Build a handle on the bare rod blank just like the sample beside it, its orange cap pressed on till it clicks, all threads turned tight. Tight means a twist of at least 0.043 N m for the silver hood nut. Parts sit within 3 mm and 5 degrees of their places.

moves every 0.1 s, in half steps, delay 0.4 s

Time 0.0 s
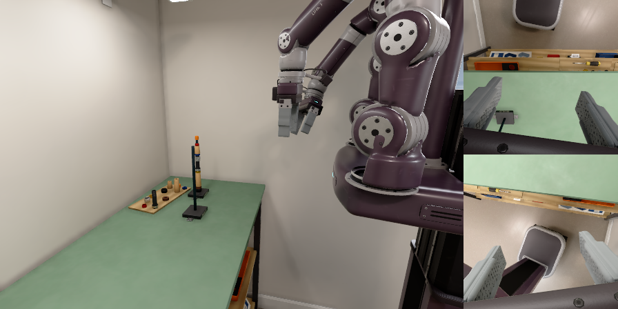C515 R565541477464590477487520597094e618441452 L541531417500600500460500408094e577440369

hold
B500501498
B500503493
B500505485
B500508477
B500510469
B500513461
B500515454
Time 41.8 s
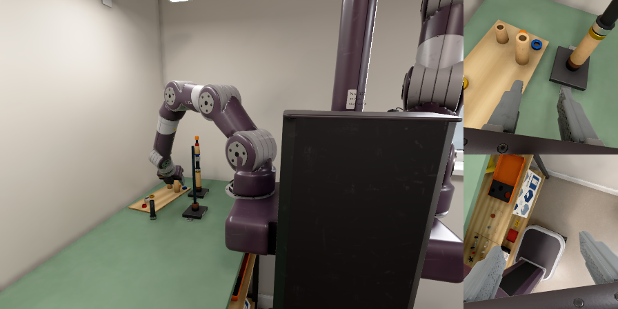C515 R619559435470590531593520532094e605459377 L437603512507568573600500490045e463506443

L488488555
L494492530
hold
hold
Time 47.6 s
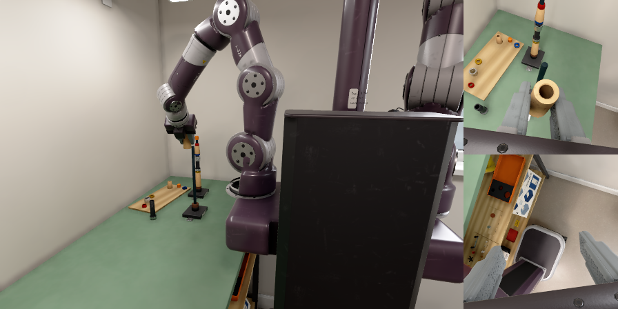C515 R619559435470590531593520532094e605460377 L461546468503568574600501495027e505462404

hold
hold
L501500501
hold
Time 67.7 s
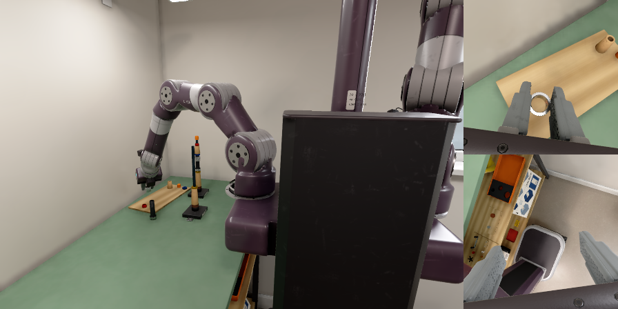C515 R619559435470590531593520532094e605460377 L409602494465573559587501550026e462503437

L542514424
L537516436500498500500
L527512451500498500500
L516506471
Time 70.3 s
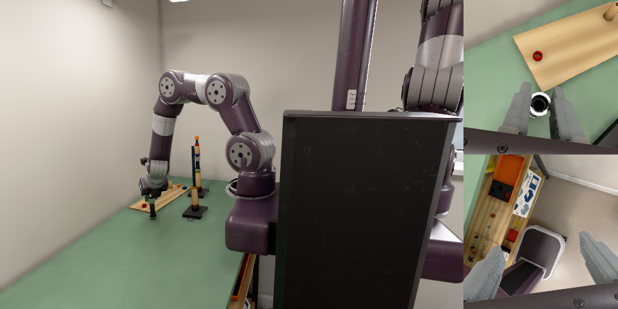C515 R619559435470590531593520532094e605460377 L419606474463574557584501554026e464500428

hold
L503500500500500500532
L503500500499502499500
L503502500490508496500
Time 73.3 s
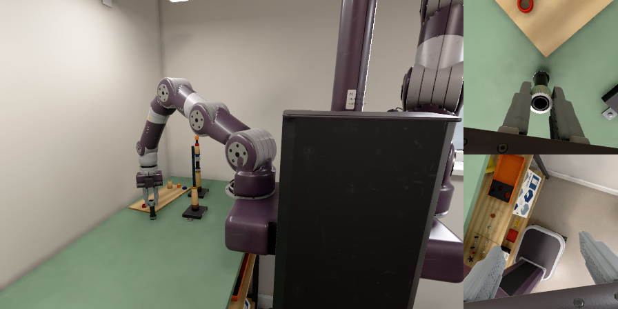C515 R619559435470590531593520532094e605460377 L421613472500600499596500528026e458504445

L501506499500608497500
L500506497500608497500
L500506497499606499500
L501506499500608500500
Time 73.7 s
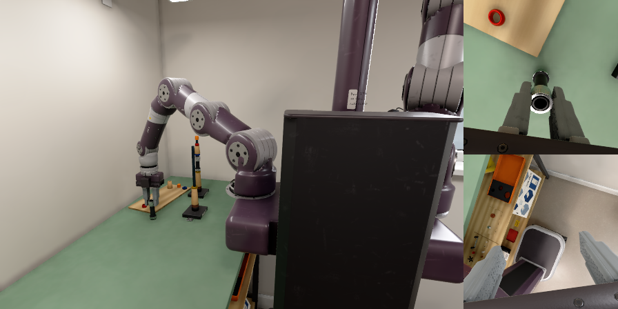C515 R619559435470590531593520532094e605460377 L421613472499600499598500480026e458504445

L501506499500608500500
L501506499499608499500
L501506499499606499500
L501506499499606499500
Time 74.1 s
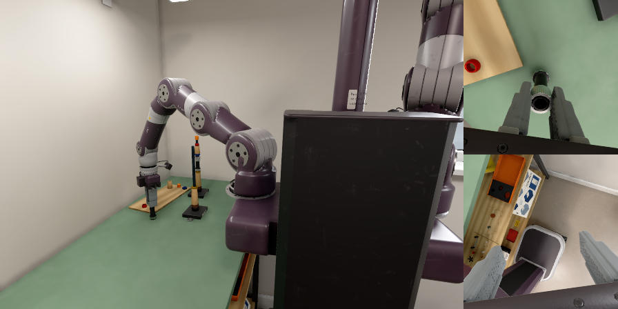C515 R619559435470590531593520532094e605460377 L421613472500600499556500417026e458504445

L501506499499608499500
L501506499499608499500
L501506499499608499500
L500506497499608499500
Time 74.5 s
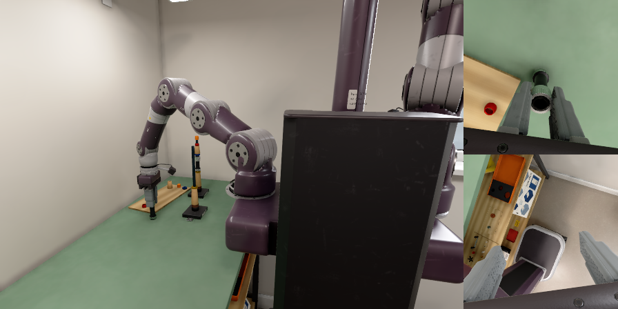C515 R619559435470590531593520532094e605460377 L421613472499600500481499402026e458504445

L501506499499608499500
L501506499500606500500
L501506499500608500500
L501506499499608499500
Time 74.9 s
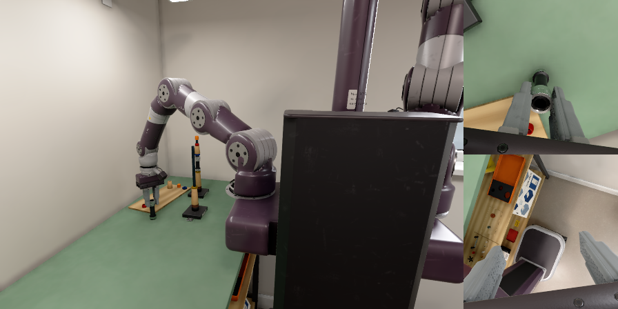C515 R619559435470590531593520532094e605460377 L421613472500600500418499443026e458504445

L501506499499608499500
L501506499500608500500
L501506499500608500500
L501506499500608500500
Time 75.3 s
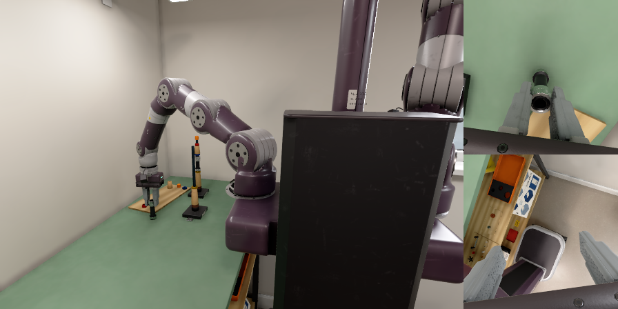C515 R619559435470590531593520532094e605460377 L421613472500600500402500517026e458504444

L501506499500606500500
L501506499500606500500
L501506499500608500500
L501506499499600499500
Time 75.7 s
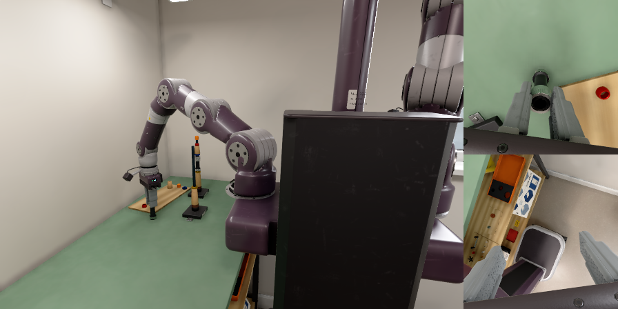C515 R619559435470590531593520532094e605460377 L421613472500600500442500582026e458504444

L501506499500564500500
L501504499500526500500
hold
hold
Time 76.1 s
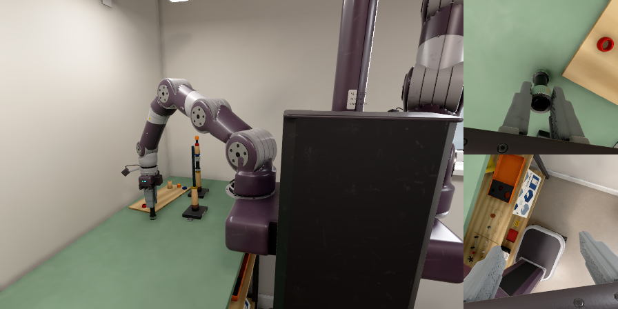C515 R619559435470590531593520532094e605460377 L421613472500600500516500599026e458504444

L501500499500500500513
L501496499500492500500
L501496499499454501500
L503496500500412503500
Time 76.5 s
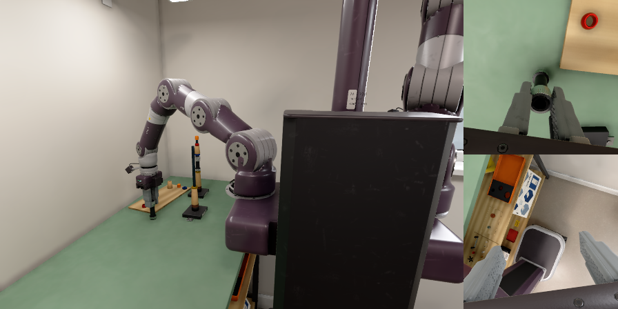C515 R619559435470590531593520532094e605460377 L420613472500600500543500590026e458504444

L504496499500392503500
L503496497501386501500
L501498499501386501500
L501500499500386500500
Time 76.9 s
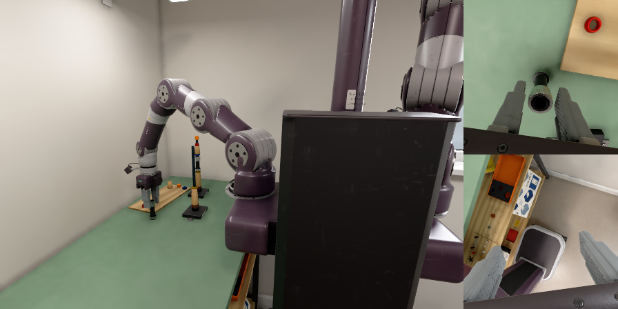C515 R619559435470590531593520532094e605460377 L420613472500600499530501595039e458504444

L500498500500386500500
L501498499500386500500
L501498499500386503500
L501498499500386503500
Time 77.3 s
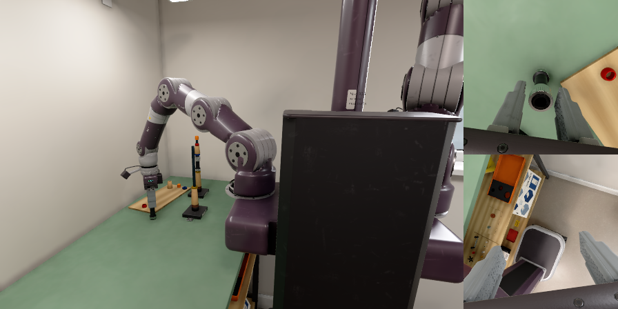C515 R619559435470590531593520532094e605460377 L421613472499600500452500588039e458504444

L503498500500386500500
L503498500500386500500
L501498499501386501500
L501498499501386501500
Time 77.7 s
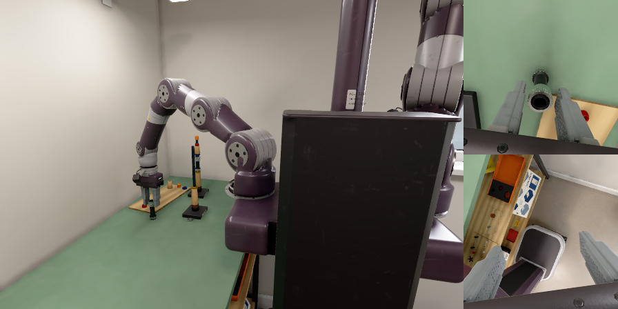C515 R619559435470590531593520532094e605460377 L420613472499600499403500523039e458504444

L501498499500386500500
L501498499500386500500
L503498497500386503500
L501498499500388503500
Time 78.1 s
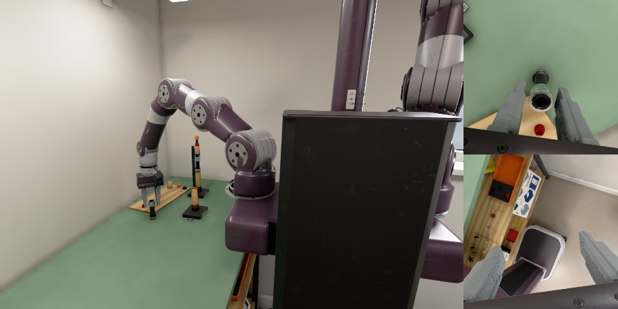C515 R619559435470590531593520532094e605460377 L421613472499600499418499443039e458504444

L503498500501386501500
L503498500501386501500
L501496499501386501500
L501496499501388501500
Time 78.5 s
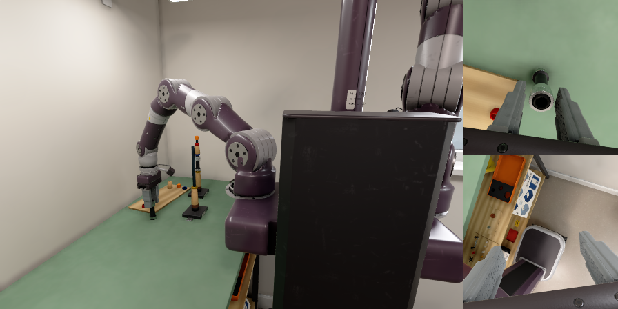C515 R619559435470590531593520532094e605460377 L420613472499600499487499401039e458504444

L501498499501386501500
L501498499500386500500
L501498499500386500500
L501498499500386503500
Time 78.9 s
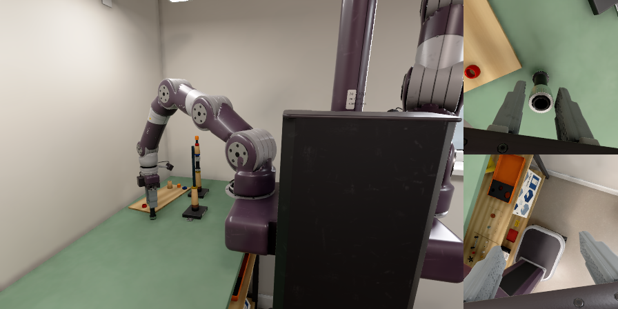C515 R619559435470590531593520532094e605460377 L421613472500600499565500424039e459504444

L501498499500386503500
L501498499500394503500
L501498499500432500500
hold
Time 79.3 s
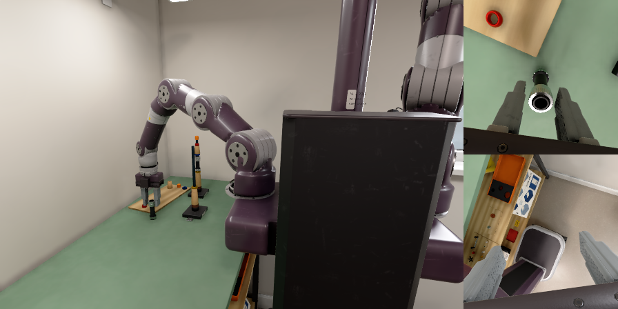C515 R619559435470590531593520532094e605460377 L421613472500600499600500497039e458504444

hold
hold
L501498499501500501480
hold
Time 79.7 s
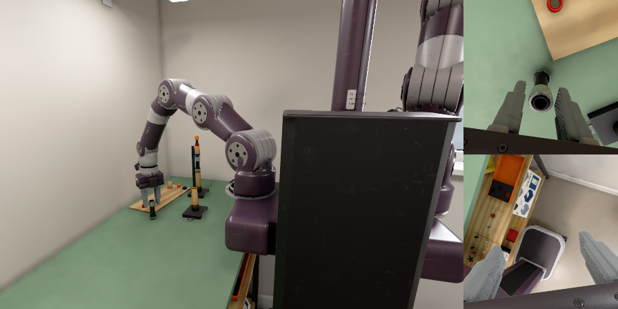C515 R619559435470590531593520532094e605460377 L421613472500600499578501562039e459504444

hold
hold
L501500499
L501504499
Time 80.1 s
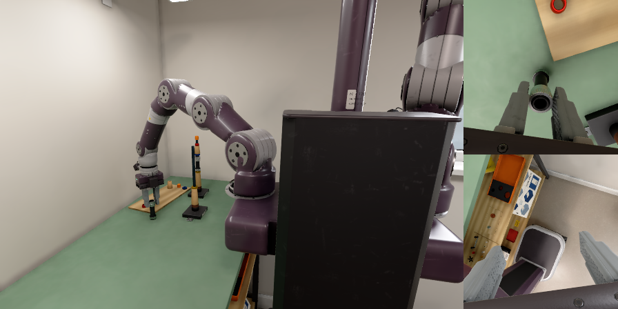C515 R619559435470590531593520532094e605460377 L420613472500600500577500563026e458504444

L501506499499526499490
L501506499499570499500
L501506499500602500500
L501506499500614500500
L501506499499616499500
L501506499499614499500
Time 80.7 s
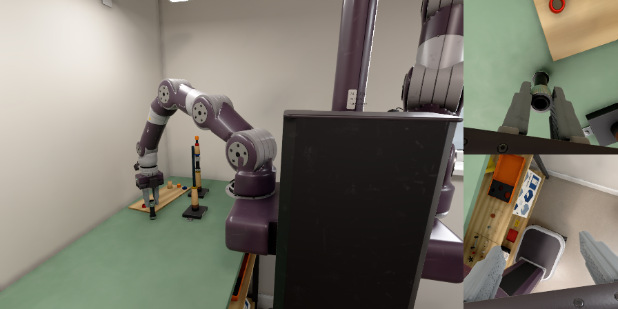C515 R619559435470590531593520532094e605460377 L420613472500600500581500558026e458505444

L501506499499614499500
L501506499499616499500
L501506499499616499500
L501506499500616497500
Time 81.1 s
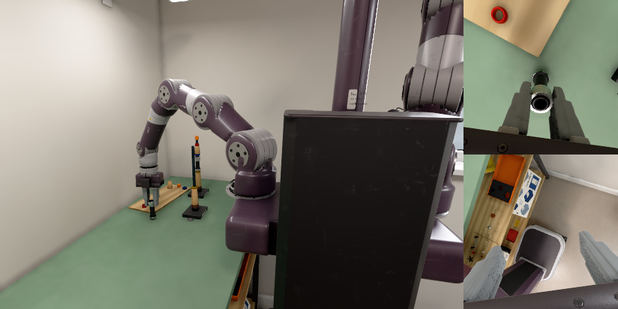C515 R619559435470590531593520532094e605460377 L421613472499600499599500484026e458505444

L501506499500614497500
L501506499499614499500
L501506499499616499500
L501506499499616499500
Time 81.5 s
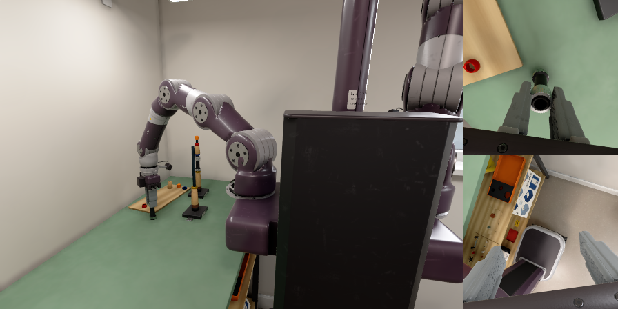C515 R619559435470590531593520532094e605460377 L421613472499600499555500416026e459505444

L501506499499616499500
L501506499499616499500
L501506499499614499500
L501506499499614499500
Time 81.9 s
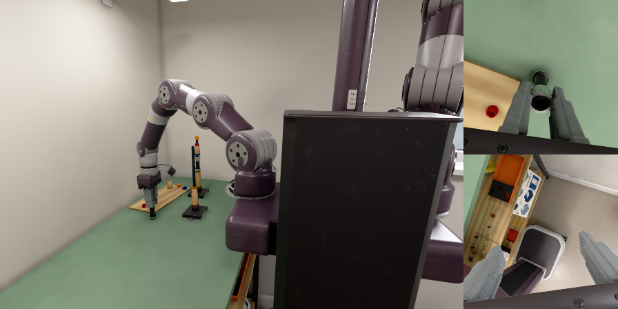C515 R619559435470590531593520532094e605460377 L421613472499600499475499403026e459505444

L501506499499616499500
L500506500500616500500
L501506499500616500500
L503506500499614499500
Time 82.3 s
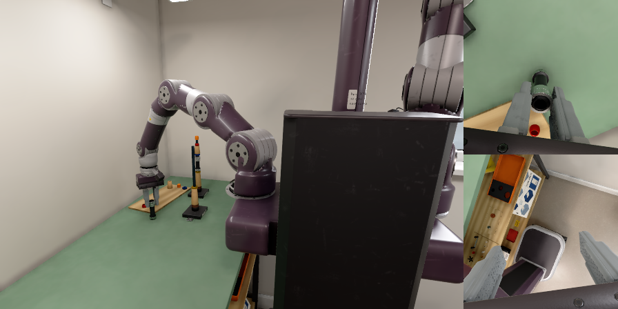C515 R619559435470590531593520532094e605460377 L421613472500600499411499454026e459505444

L503506500499616499500
L503506500499616499500
L503506500500614497500
L503506500500614497500
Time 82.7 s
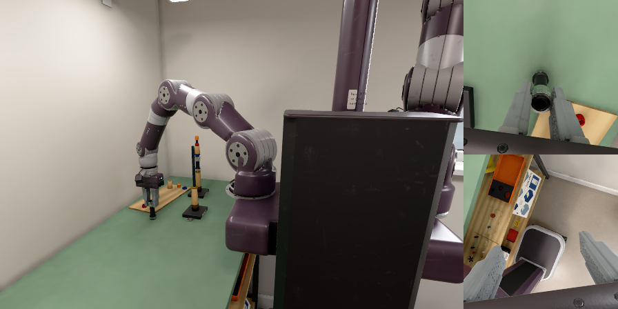C515 R619559435470590531593520532094e605460377 L421613472499600500406500535026e459505444

L501506499500616500500
L501506499500616500500
L503504500499590499500
L504504499499546499500
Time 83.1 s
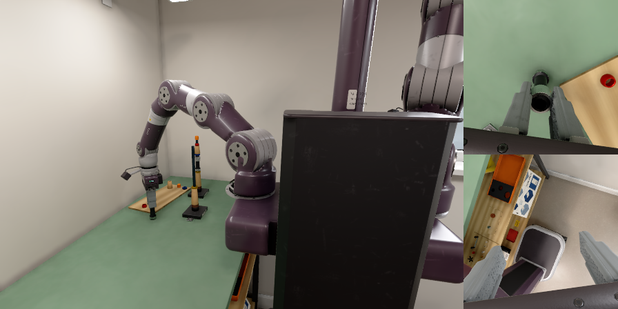C515 R619559435470590531593520532094e605460377 L420613472500600499463501593026e459505444

hold
L503504497
hold
L503502497500500500513
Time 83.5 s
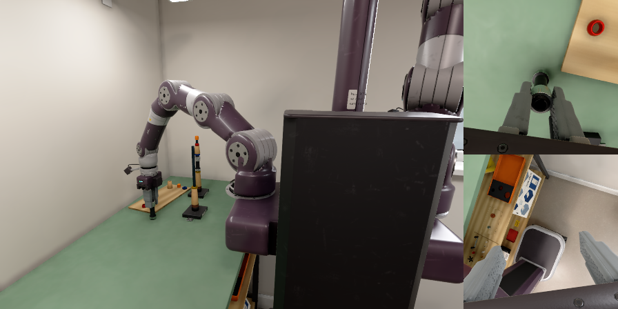C515 R619559435470590531593520532094e605460377 L420614472499600499538501593026e459506444

L503498497
L501494499500476500500
L503492500500430500500
L503496500500398500500
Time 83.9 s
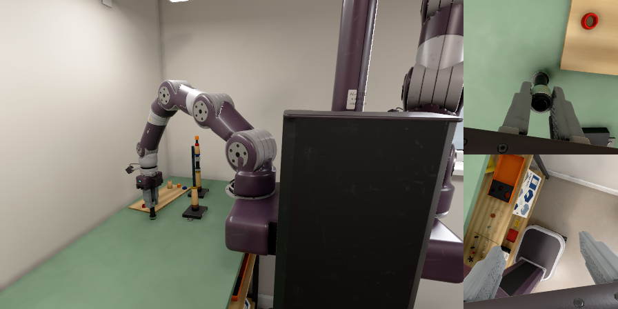C515 R619559435470590531593520532094e605460377 L420614472499600500543501590026e459505444

L501498499499388501500
L501498499499386501500
L501498499501386501500
L501498499501386501500
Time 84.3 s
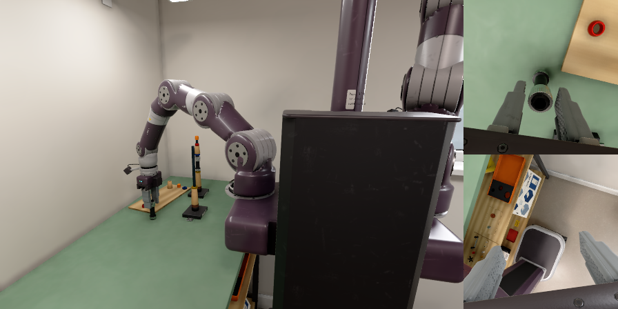C515 R619559435470590531593520532094e605460377 L421613472500600500522500598039e459505444

L501498499499386501500
L503498500499386501500
L503498500501388501500
L501498499501388501500
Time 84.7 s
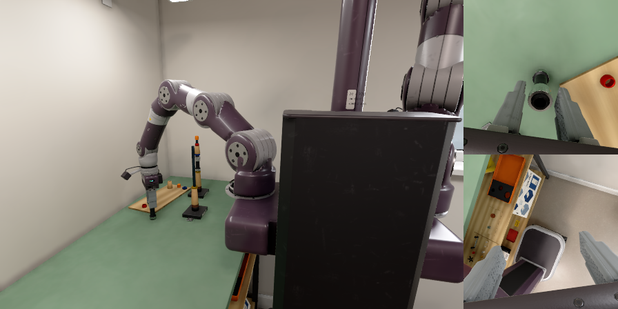C515 R619559435470590531593520532094e605460377 L421613472500600499443500582039e459505444

L501498499501386501500
L501498499500386500500
Re500502500 L501498499500386500500e496496504
L501498499499386501500
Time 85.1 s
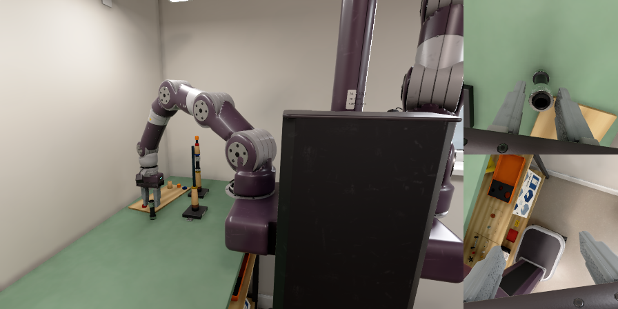C515 R619559435470590531593520532094e605460377 L421613472500600499401500513039e459505444

L501498499500386503500
L501498499501386501500
L503498500501388501500
L501498499501388501500
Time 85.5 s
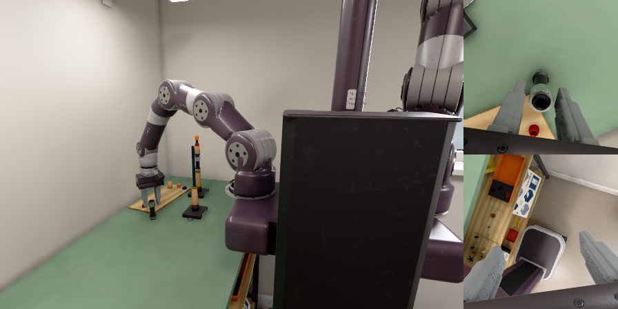C515 R619559435470590531593520532094e605460377 L421613472500600499424500435039e459505444

L501498499501386501500
L501498499500386500500
L501498499500386500500
L501498499500386503500
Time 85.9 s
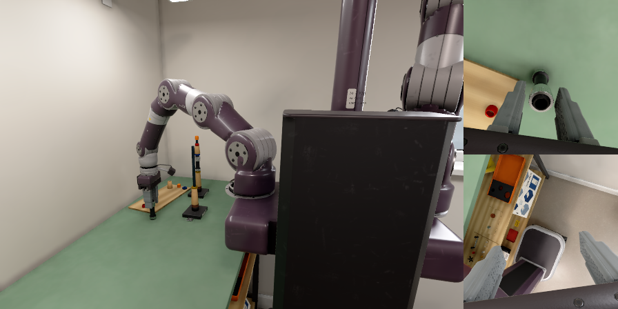C515 R619559435470590531593520532094e605460377 L421613472500600499496499400039e459505444

L501498499500386503500
L503496500501388501500
L501496499501386501500
L501498499500386503500
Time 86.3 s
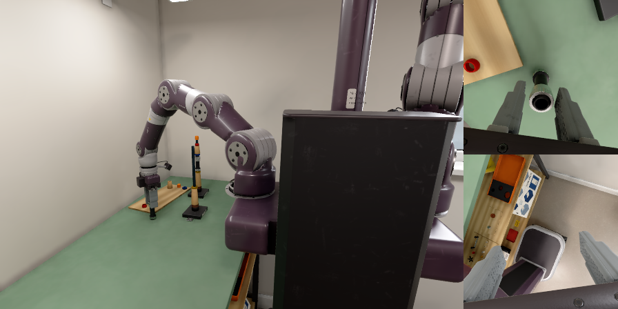C515 R619559435470590531593520532094e605460377 L421613472500600499572499430039e458505444

L501498499500386503500
L503498500500412500500
L501498499500456500500
L501498499500488500500
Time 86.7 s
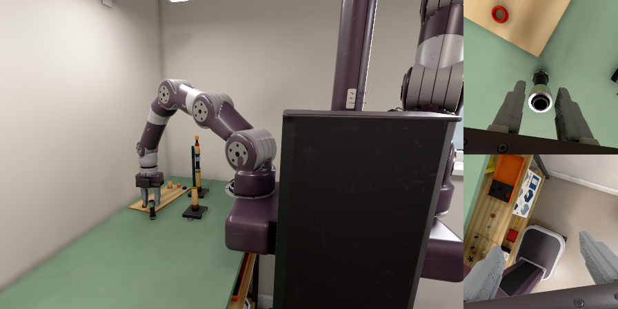C515 R619559435470590531593520532094e605460377 L421613472500600499600500506039e459505444

hold
hold
L501498499500502500480
hold
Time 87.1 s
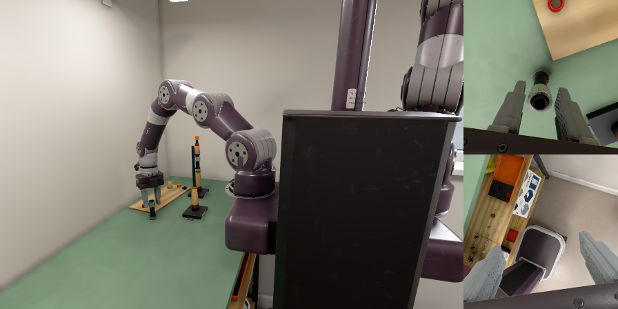C515 R619559435470590531593520532094e605460377 L421613472500600499578501562039e459505444

hold
hold
L501502499
L501506499
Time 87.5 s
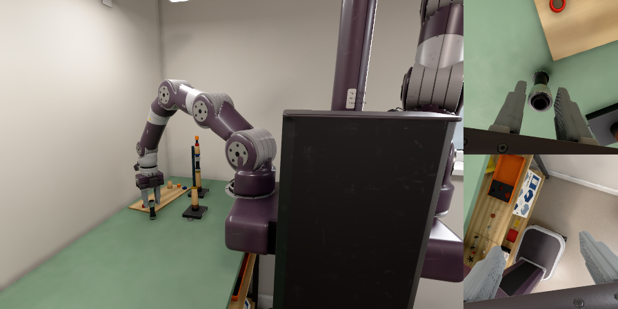C515 R619559435470590531593520532094e605460377 L421613472500600499578501562026e459505444

L501510499500524500490
L501510499500568500500
L503508500500602500500
L503508500499614499500
L501508499499614499500
L501508499500614497500
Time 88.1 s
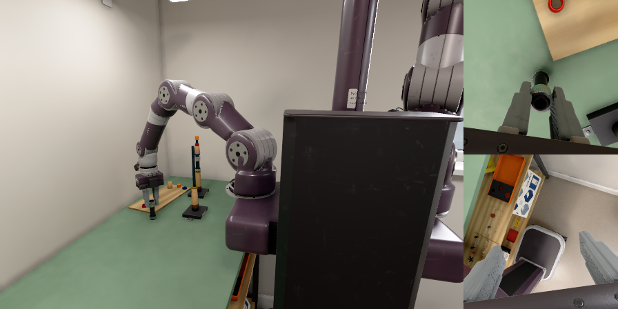C515 R619559435470590531593520532094e605460377 L420613472500600499582500557026e458505444

L501508499500616497500
L501508499499616499500
L501508499499616499500
L501508499499616499500
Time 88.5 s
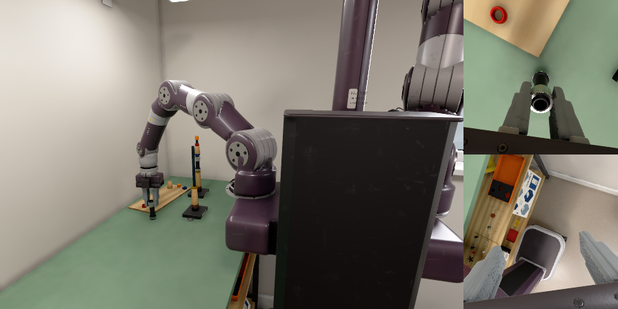C515 R619559435470590531593520532094e605460377 L421614472499600499599500484026e459505444

L501508499499614499500
L501508499499614499500
L501508499499616499500
L501508499499616499500
